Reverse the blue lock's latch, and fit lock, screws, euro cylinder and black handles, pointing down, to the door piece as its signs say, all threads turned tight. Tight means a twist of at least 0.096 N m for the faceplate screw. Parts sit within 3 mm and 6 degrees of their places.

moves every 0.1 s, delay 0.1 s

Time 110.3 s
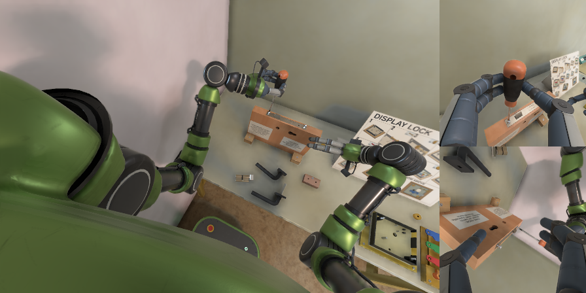C561 R584648332423541548443421477090t500446645i512553647m488553646e567650242 L548612376576530557560501420025t500521644i512479646m488479646e464650299

R500500500 L503497493501448499500
L503497495501450499500
L504496495502451499500
L505496496502452499500
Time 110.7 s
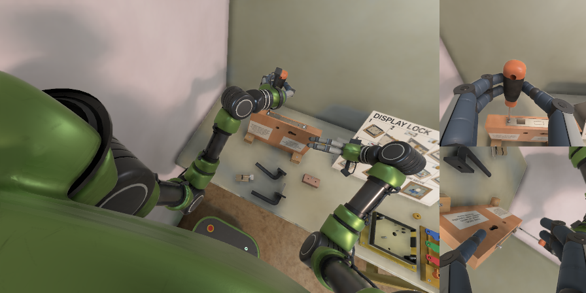C561 R584648332423541548444421477090t500446645i512553647m488553646e567650242 L548612376534531589593501464025t500521644i512479646m488479646e467652287

L506496496502452499500
L507496496502452499500
L506496497502457499500
L505496497502464499500
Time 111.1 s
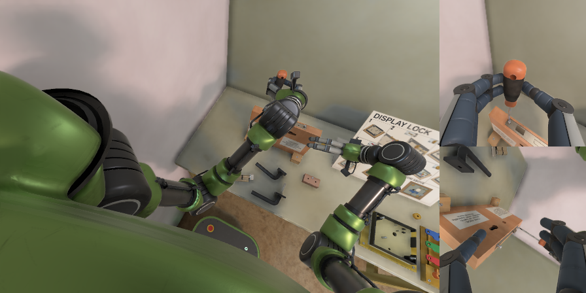C561 R584648332423541548444421477090t500446645i512553647m488553646e567650242 L549612375486530594599501514025t500521644i512479646m488479646e480649288

L502496498501476499500
L500497498
hold
hold
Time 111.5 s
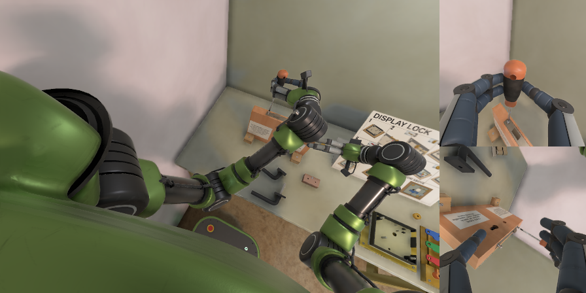C561 R584648332423541548444421477090t500446645i512553647m488553646e567650242 L549611375467529590594500534025t500521644i512479646m488479646e487645289

hold
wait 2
L499503499
L498507499500502500500
L496508499500514500500
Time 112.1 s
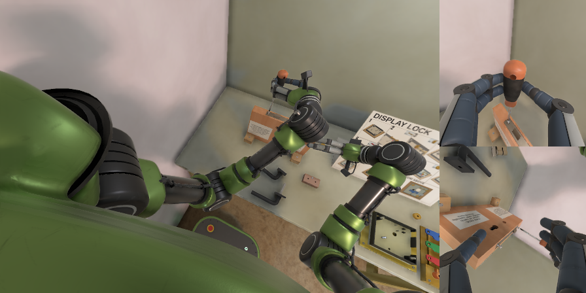C561 R584648332423541548444421477090t500446645i512553647m488553646e567650242 L549611375467529590594500534025t500521644i512479646m488479646e487646289

L494505499500527500500
L491502499500538500500
L491502499500543500500
L491502500500546500500
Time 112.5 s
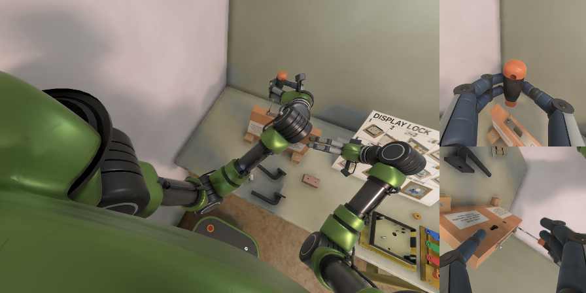C561 R584648332423541548444421477090t500446645i512553647m488553646e567650243 L549613375493529595600501507025t500521644i512479646m488479646e474651287

L492502501500546500500
L492502501500546500500
L492502502500547500500
L493502503500551500500
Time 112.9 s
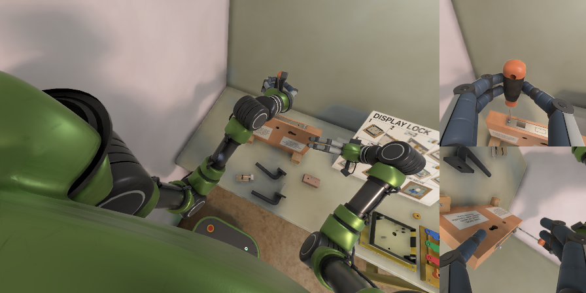C561 R584648332423541548444421477090t500446645i512553647m488553646e567650243 L548613376539530587591501459025t500521644i512479646m488479646e464653288

L493502505500556500500t500473489i500525489m500526489
L493502506500556499500
L492501506500553499500
L493498505500541499500
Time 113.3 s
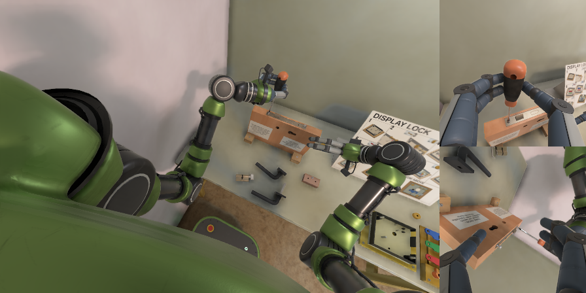C561 R584648332423541548444421477090t500446645i512553647m488553646e568650243 L548613376580529552555501416025t500522644i512480646m488479646e464649303

L494493503
L498492499500502500500
L501493494500477500500
L503496491500459501500
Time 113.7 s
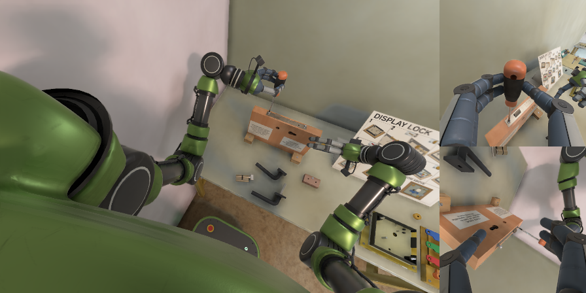C561 R584648332423541548444421477090t500446645i512553647m488553646e567650241 L547612376590529532534500406026t500522645i512480645m488480646e465646307

L503497490501450500500
L503497492501447500500
L503497493501448499500
L503497495501450499500
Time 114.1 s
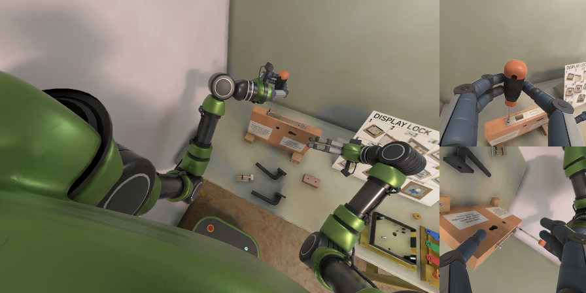C561 R584648332423541548444421477090t500446645i512553647m488553646e567650243 L548612376561531573576501435026t500522645i512480645m488480646e465652291

L504497495502452499500
L505496495502452499500
L506496496502452499500
L507496497502452499500
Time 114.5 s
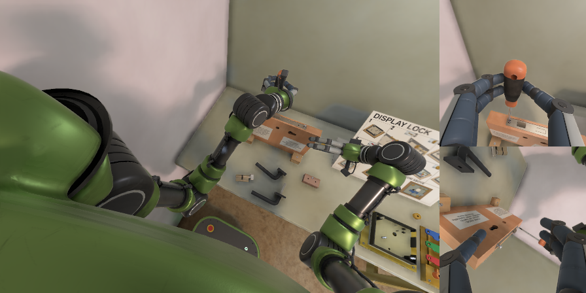C561 R584648332423541548444421477090t500446645i512553647m488553646e567650242 L548612375516531594599502483026t500522645i512480645m488480646e472651287

L507496497502457499500
L505496497501464499500
L502496497501476499500
L500497498
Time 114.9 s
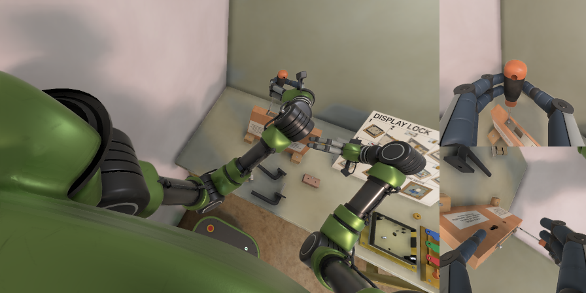C561 R584648332423541548444421477090t500446645i512553647m488553646e567650242 L549611375473530592596501528026t500522645i512480645m488480646e486646289

hold
hold
hold
hold
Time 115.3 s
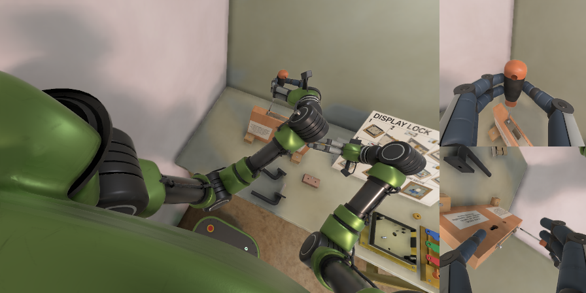C561 R584648332423541548444421477090t500446645i512553647m488553646e567650242 L549611375467529590594500535026t500522645i512480645m488480646e488645289

hold
L499503499
L498507499500502499500
L496508499500513499500
L493505499500527500500
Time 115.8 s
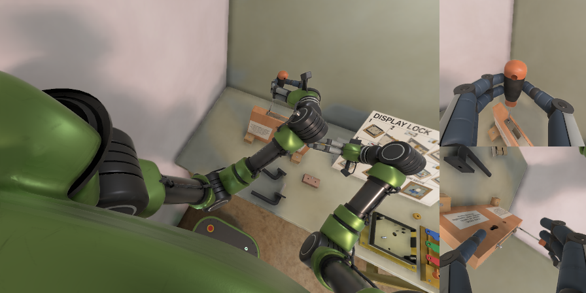C561 R584648332423541548444421477090t500446645i512553647m488553646e567650242 L549613375470530591595500531026t500522645i512480645m488480646e486646288

L491502499500537500500
L490502499500543500500
L491502500500545500500
L491502501500545500500
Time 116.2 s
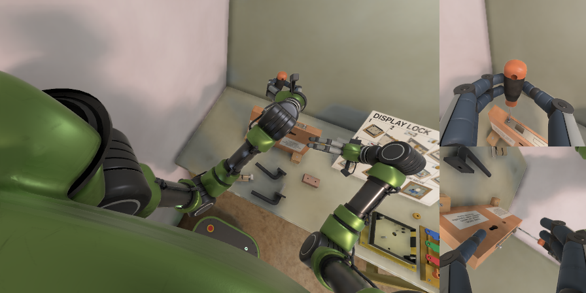C561 R584648332423541548444421477090t500446645i512553647m488553646e567650243 L549613375510530595599500490026t500522645i512480645m488480646e471652286

L492502502500546500500
L493502502500546499500t500471487i500523490m500524489
L493503503500550499500
L493502504501555499500
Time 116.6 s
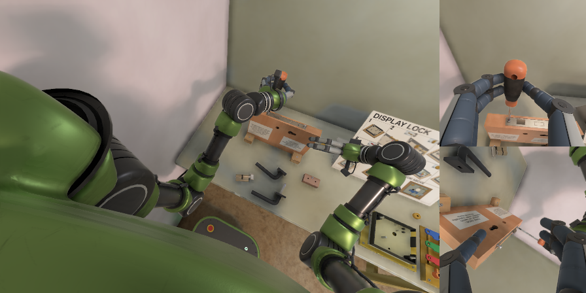C561 R584648332423541548444421477090t500446645i512553647m488553646e567650243 L548613376554530579583500444025t500522645i512480645m488480646e464652290

L493502506501556500500
L493502507501554499500
L493499506500543499500
L494494503500527500500
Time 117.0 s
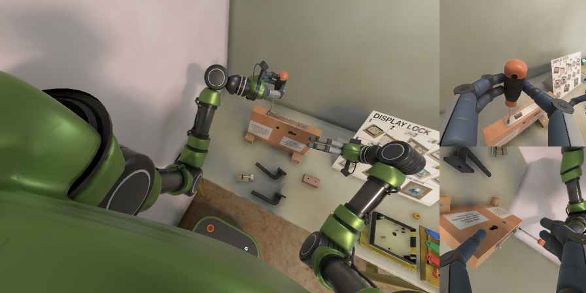C561 R584648332423541548443421477090t500446645i512553647m488553646e568650243 L547613377588528538539500408025t500522645i512480645m488480646e465647307

L497492499500504500500
L500493495500479501500
L503495491500461501500
L503497490500451500500
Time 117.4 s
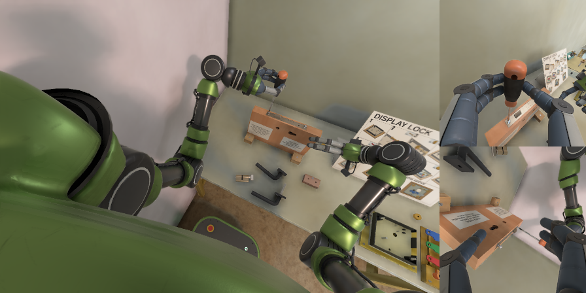C561 R584648332423541548443421477090t500446645i512553647m488553646e567650242 L547612376584530546548500412025t500522645i512480645m488480646e464648303

L503497491501448499500
L503497493501448499500
L504497495501449499500
L504497495501451499500
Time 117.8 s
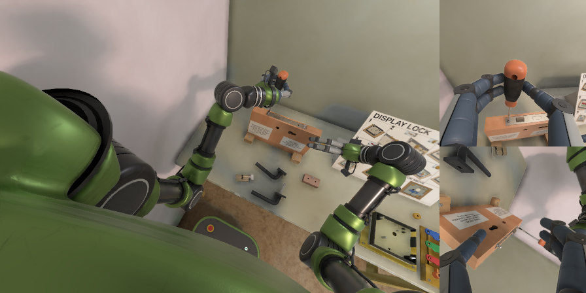C561 R584648332423541548444421477090t500446645i512553647m488553646e567650243 L548612376546531583587501451025t500522645i512480645m488480646e465652289

L505496495502452499500
L506496496502452499500
L507496496502452499500
L507496497502456499500
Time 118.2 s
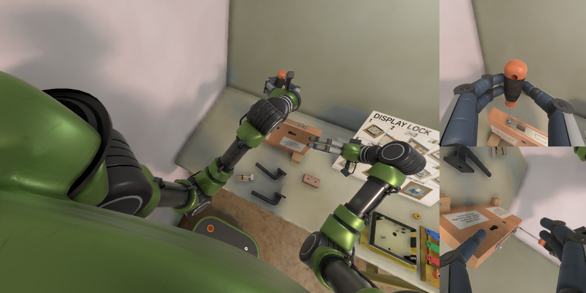C561 R584648332423541548444421477090t500446645i512553647m488553646e567650242 L549612375499530595600501501025t500522645i512480645m488480646e475650287

L505496497501463499500
L503496497501475499500
hold
hold
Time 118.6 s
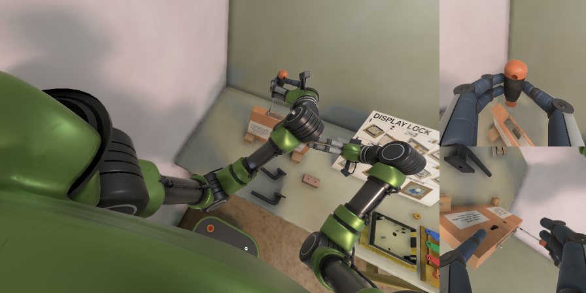C561 R584648332423541548444421477090t500446645i512553647m488553646e567650242 L549611375468529590594500533025t500522645i512480645m488480646e487646289

hold
hold
hold
hold
L499504500
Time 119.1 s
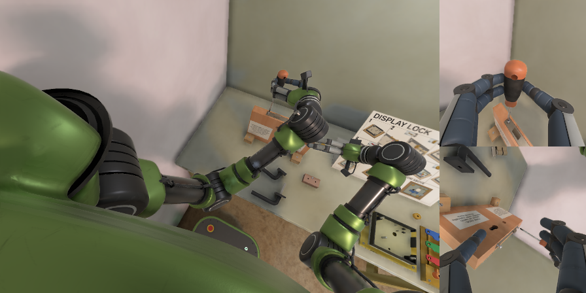C561 R584648332423541548444421477090t500446645i512553647m488553646e567650242 L549611375467529590594500535025t500522645i512480645m488480646e488645289

L499508499501502500500
L497508499500514500500
L494506499500527500500
L491503499500537500500
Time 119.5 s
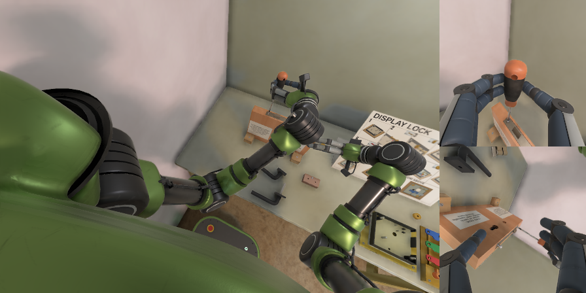C561 R584648332423541548444421477090t500446645i512553647m488553646e567650242 L549613375477529593597500524025t500522645i512480645m488480646e482648287

L490502500500542500500
L491502500500545500500
L492503501500546500500
L492502501500546500500
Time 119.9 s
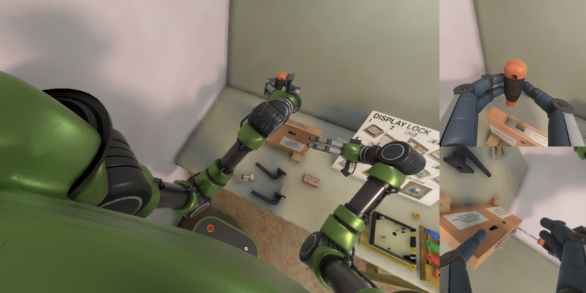C561 R584648332423541548444421477090t500446645i512553647m488553646e567650243 L548613375521529593597500478025t500522645i512480645m488480645e468652286

L493502502500546500500
L493503503500550500500
L493503505500555500500
L493502506501557499500
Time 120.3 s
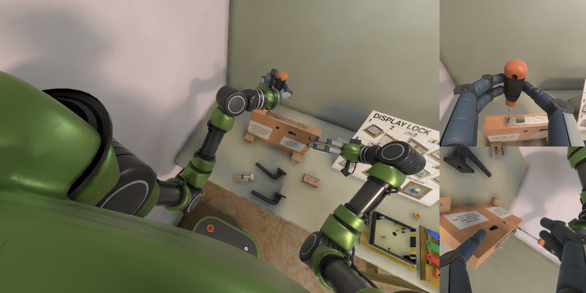C561 R584648333423541548444421477090t500446645i512553647m488553646e568650243 L548613376565529570573500432025t500522645i512480645m488480645e464652293

L492502507500554499500
L493499506500543499500
L494494503500527500500
L498492499500504500500
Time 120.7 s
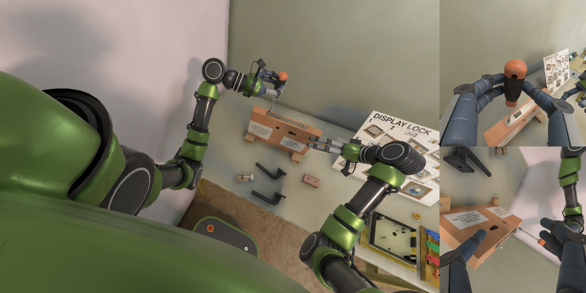C561 R584648332423541548443421477090t500446645i512553647m488553646e567650242 L547613376591528531532500405025t500522645i512480645m488480645e465646309

L501493495500479500500i500523491m500523491
L503495491500460500500
L503497490500451500500
L503497491501448500500
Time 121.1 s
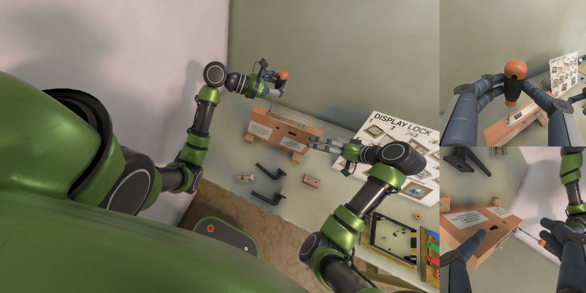C561 R584648332423541548443421477090t500446645i512553647m488553646e567650242 L548612376577530557559500420026t500522645i512480645m488480646e464650299

L503497493501448499500
L503497494502450499500
L504496495502452499500
L504496495502453499500
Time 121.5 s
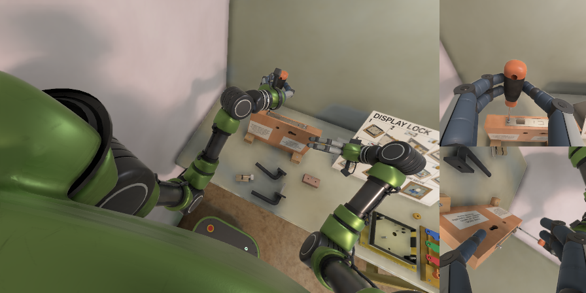C561 R584648332423541548444421477090t500446645i512553647m488553646e567650242 L548612376535530589593501463026t500522645i512480645m488480646e466652287

L506496495502453499500
L507496496501452499500
L506496497502456499500
L505495497502463499500
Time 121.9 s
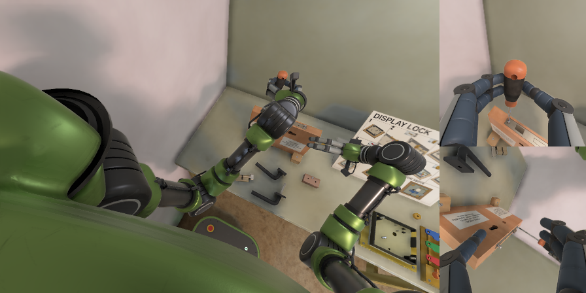C561 R584648332423541548444421477090t500446645i512553647m488553646e567650242 L549612375488530595599501512026t500522645i512480645m488480646e479649287

L502496497502474499500
L500496498
hold
L497498499500498500500
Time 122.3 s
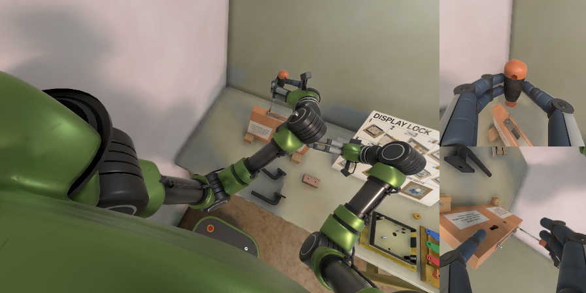C561 R584648332423541548444421477090t500446645i512553647m488553646e567650242 L549611374468528590594499534026t500522645i512480645m488480646e487646288

hold
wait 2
L499504500
L499507500499502500500
L496508499499514500500
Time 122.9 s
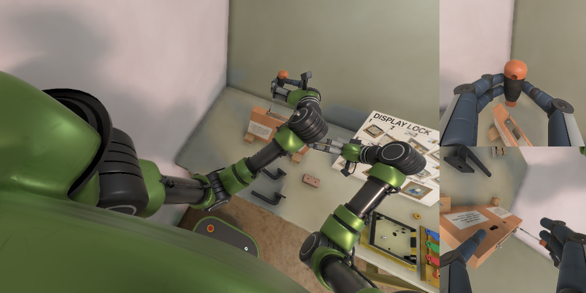C561 R584648332423541548444421477090t500446645i512553647m488553646e567650242 L549612374467529590594500534026t500522645i512480645m488480646e487646288

L494505499499527501500
L491503499500537500500
L491502499500542500500
L491502500500545500500
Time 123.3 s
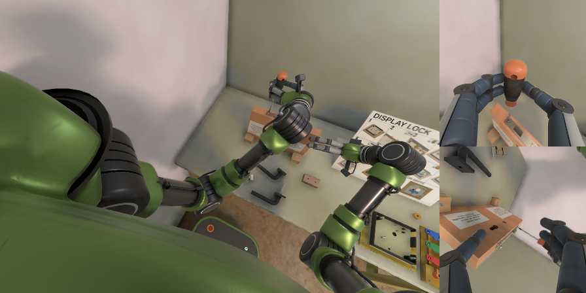C561 R584648332423541548444421477090t500446645i512553647m488553646e567650243 L549613375493529595600501507026t500522645i512480645m488480646e474651286

L492502501500546500500
L492502502500546500500
L492502502500546500500
L493502503500550500500
